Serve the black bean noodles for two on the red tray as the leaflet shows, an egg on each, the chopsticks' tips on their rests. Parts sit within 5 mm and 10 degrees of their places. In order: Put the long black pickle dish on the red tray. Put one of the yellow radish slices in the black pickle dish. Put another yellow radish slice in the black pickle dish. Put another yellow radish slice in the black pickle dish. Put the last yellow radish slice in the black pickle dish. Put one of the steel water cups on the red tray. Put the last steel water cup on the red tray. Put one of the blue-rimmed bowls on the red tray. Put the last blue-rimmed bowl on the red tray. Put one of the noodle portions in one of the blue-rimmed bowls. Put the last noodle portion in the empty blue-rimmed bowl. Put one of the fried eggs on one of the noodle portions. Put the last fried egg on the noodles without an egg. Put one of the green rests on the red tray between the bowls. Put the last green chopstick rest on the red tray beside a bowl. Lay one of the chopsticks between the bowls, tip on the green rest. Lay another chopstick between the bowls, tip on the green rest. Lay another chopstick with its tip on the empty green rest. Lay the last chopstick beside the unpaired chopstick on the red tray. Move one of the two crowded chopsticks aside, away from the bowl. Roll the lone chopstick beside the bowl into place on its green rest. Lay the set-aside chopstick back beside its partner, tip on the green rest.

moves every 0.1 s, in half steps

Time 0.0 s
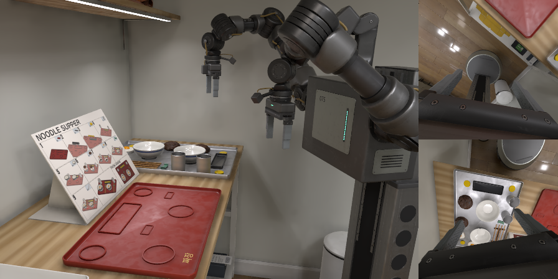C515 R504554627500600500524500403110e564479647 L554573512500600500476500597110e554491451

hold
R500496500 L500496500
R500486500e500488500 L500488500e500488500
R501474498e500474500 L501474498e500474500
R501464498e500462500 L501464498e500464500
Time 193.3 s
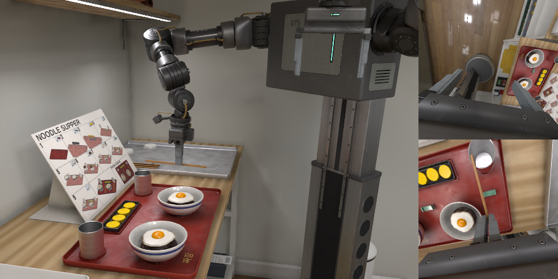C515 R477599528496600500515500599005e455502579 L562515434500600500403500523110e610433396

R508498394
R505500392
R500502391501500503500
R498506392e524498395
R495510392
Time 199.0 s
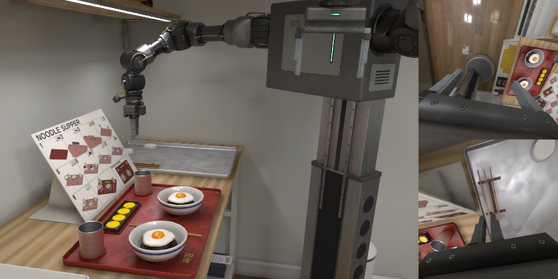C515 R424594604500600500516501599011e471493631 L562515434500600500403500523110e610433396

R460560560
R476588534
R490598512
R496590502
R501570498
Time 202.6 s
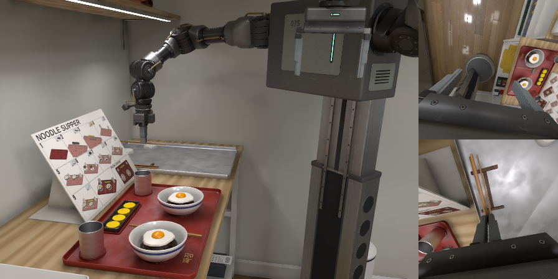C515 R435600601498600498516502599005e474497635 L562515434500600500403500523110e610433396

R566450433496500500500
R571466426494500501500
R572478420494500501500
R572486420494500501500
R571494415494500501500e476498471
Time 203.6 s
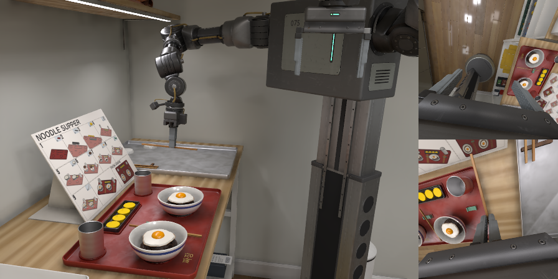C515 R470593557495599488515512598005e466497622 L562515434500600500403500523110e610433396

R541500398493500500500e457508399
R535500397493500500500e462508395
R526498396493500503500
R524498392493498503500
R516500394494498501500
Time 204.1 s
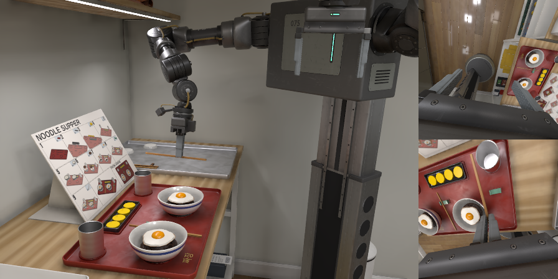C515 R477592528493598483514518597005e456500594 L562515434500600500403500523110e610433396

R510500390494500501500
R505502392493500503500e496504398
R500504391493500503500
R497512394494500501500
R496522395494498501500
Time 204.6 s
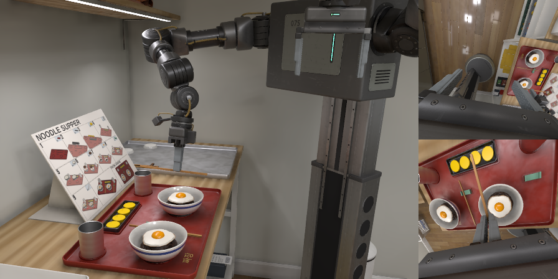C515 R478595499492597478514523596005e456503567 L562515434500600500403500523110e610433396

R494538401493498503500
R492550408493500503500
R491568421
R492580438496500502500e528550449
R495586459
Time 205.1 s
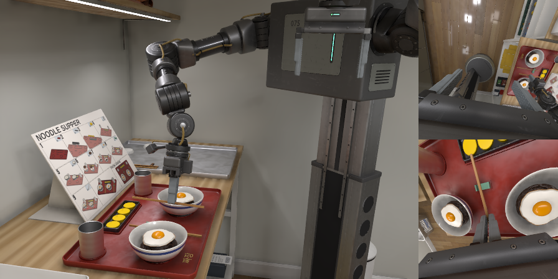C515 R476612478491596474513527595005e462515548 L562515434500600500403500523110e610433396

R496578476
R496562491
R498544499
R498524503
hold
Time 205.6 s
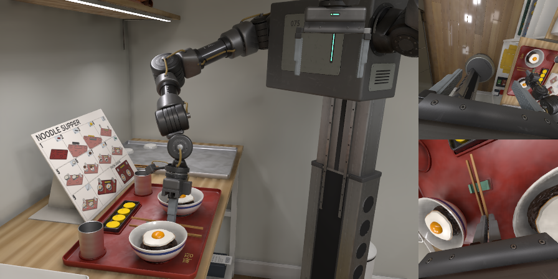C515 R476624475490596474513527595005e467524544 L562515434500600500403500523110e610433396

hold
hold
R499508502
R499514502
R500516500
R500512500500500500504
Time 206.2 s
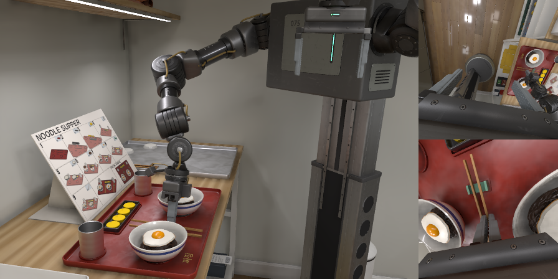C515 R476626476490596474513527595005e468526544 L562515434500600500403500523110e610433396

hold
R502502501
hold
R500502500
hold
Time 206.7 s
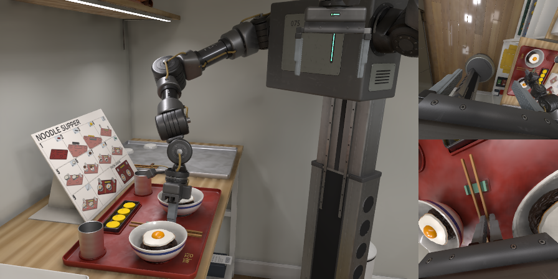C515 R476627476490596474513527595008e468526544 L562515434500600500403500523110e610433396

hold
hold
hold
R500482500
R500464500500500500503
R498442503
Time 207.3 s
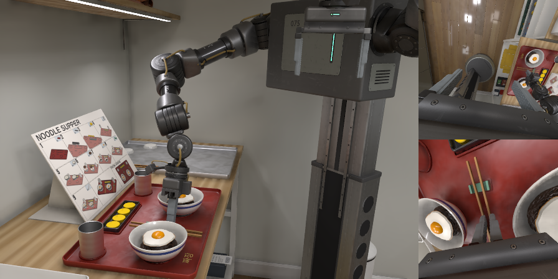C515 R476622476490596474513527595008e467524545 L562515434500600500403500523110e610433396

R496424510
R493410519e471438524
R487406532e469428530
R478410550504500498500e469430544
R471420564
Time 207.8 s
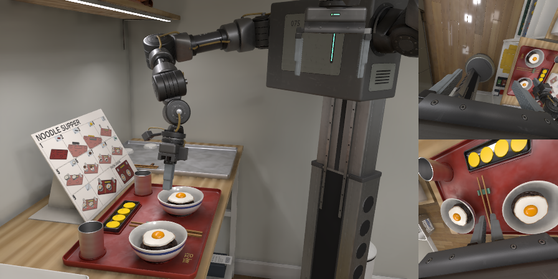C515 R472599484490596475513526596011e459508553 L562515434500600500403500523110e610433396

R465438577507500497500
R459454590507500497500
R457470598507502497500
R457484601507502497500
R457492598507500497500e497480591
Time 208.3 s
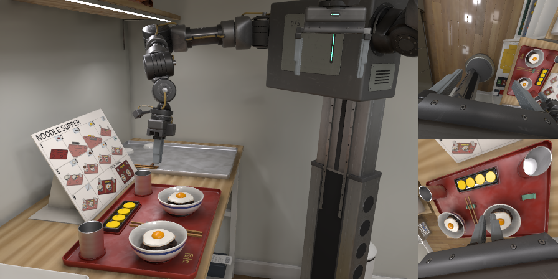C515 R461589509492598480514521597011e455499576 L562515434500600500403500523110e610433396

R456498600507500497500e502484589
R454500601507500497500e507486590
R456500600507500497500e511490583
R456500602507500497500e515488581
R457502601507500497500
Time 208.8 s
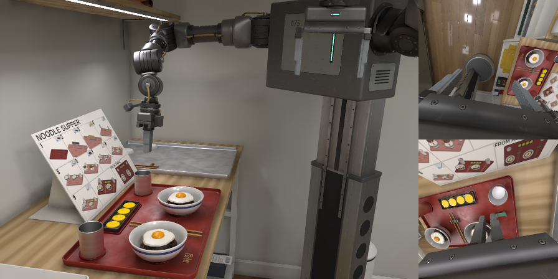C515 R449589536495599486515515598011e457495599 L562515434500600500403500523110e610433396

R457500598506502499500
R456500600506502499500
R456500600507500497500
R457500601507500497500
R457500598507500500500
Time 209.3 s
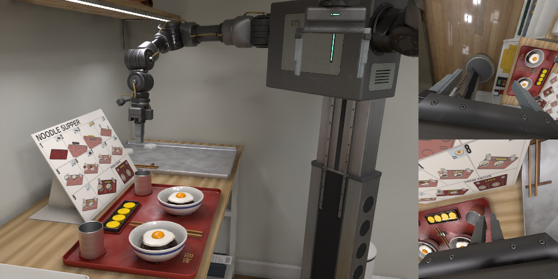C515 R437589563497600491516510598011e463494617 L562515434500600500403500523110e610433396

R456500602507500500500
R457500601507500497500e518492535
R456500600507502497500e514488526
R456500600507502497500
R457506598506500499500
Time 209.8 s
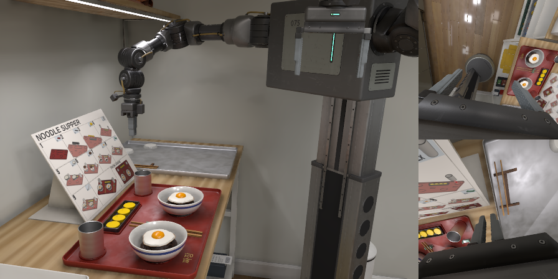C515 R425590590499600496516504599011e468492626 L562515434500600500403500523110e610433396

R459526590506500499500
R466552580506500499500
R476580556506500499500
R485594531
R492596512
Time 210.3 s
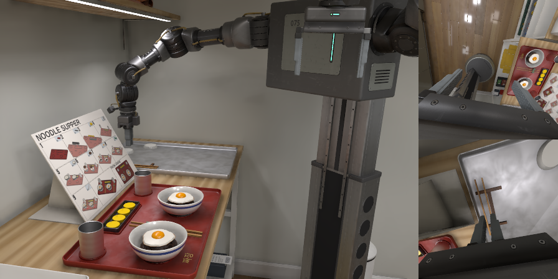C515 R418605605501600500516500599011e466500622 L562515434500600500403500523110e610433396

R499586502
R501566498
R501544498
R501522498
R501506498
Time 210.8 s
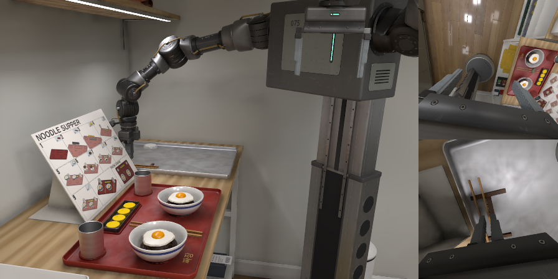C515 R418621606500600500516500599011e465510615 L562515434500600500403500523110e610433396

hold
hold
R517502496
R532504494
R537504495
R535506494500498500500
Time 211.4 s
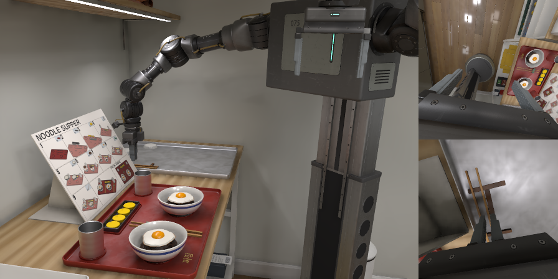C515 R423621605500600500516500599011e466509620 L562515434500600500403500523110e610433396

R524516496
R508524498
R500522500
R498514499
R500508500
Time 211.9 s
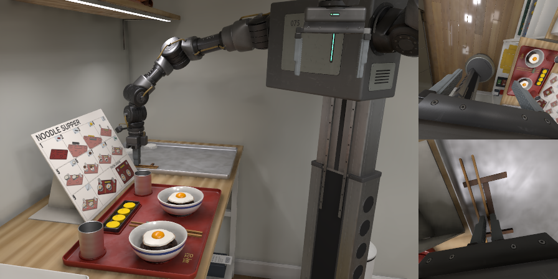C515 R426626604500600500515500599011e467511619 L561515434500600500403500523110e610433396

R502506501
hold
hold
R498500499500500500495
hold
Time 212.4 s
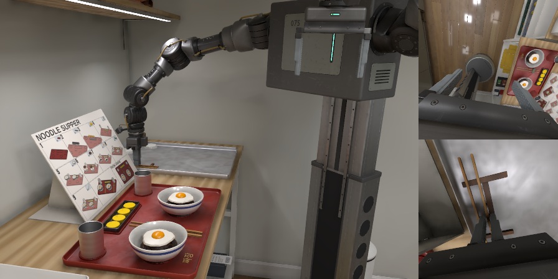C515 R426627604500600500515500599007e467512619 L562515434500600500403500523110e610433396

hold
hold
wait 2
R502484501
R503464499e501470517
R507440497e507456530
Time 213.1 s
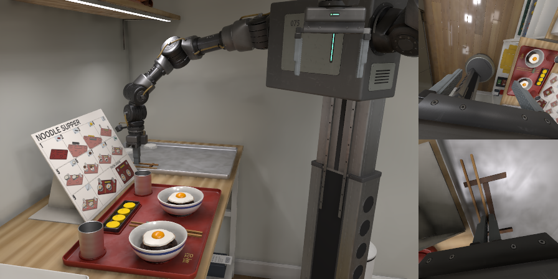C515 R426624604500600500515500599005e467509621 L561515434500600500403500523110e610433396

R515424491e511448538
R531414482
R547414471502500501500
R564426460
R576442451499500502500
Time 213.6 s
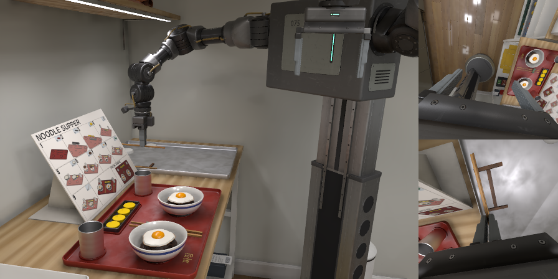C515 R436602598499600500515500599005e472497633 L562515434500600500403500523110e610433396

R583460441
R585472433500500500500
R584486428
R582494424502500501500e473502464
R577498421e463504446
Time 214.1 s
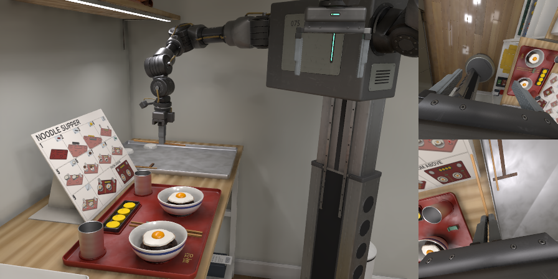C515 R458596581497600501515500599005e471496632 L562515434500600500403500523110e610433396

R569498414499500502500e458506433
R565500409
R556502408
R551504402500500500500
R546508399502500501500
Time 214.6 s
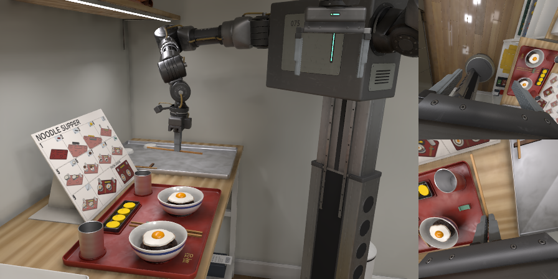C515 R474596556496600500516500599005e459499607 L562515434500600500403500523110e610433396

R541522403
R536540407499498502500
R530560419499498502500e497546396
R522578436
R513584461
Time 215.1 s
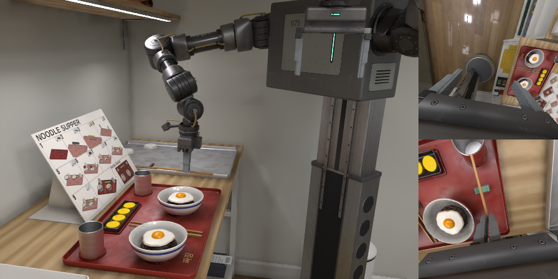C515 R483609533494600501515500599005e457511577 L562515434500600500403500523110e610433396

R506582480
R502564494
R500546500
R499522502
hold
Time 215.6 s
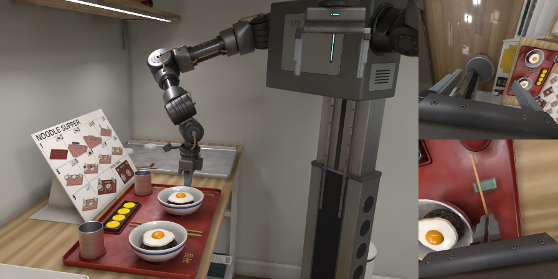C515 R484624531494600501515500599005e460522574 L562515434500600500403500523110e610433396

R500500500
hold
hold
R500508500
R500514500
R500516500
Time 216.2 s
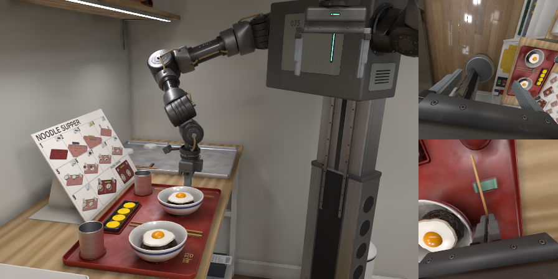C515 R484626531494600501515500599005e460523574 L562515434500600500403500523110e610433396

R500512500500502500504
R500506500
R500502500
hold
hold
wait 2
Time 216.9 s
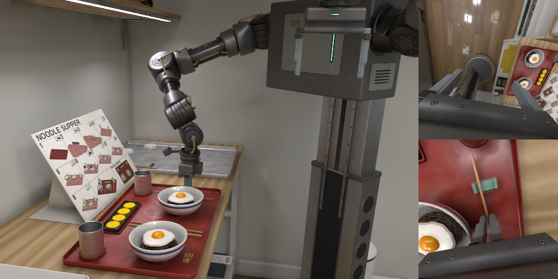C515 R484627531494600501516500599008e461524574 L562515434500600500403500523110e610433396

R500484500
R499466502500500500503
R490446512e484456514
R479434529
R462436549
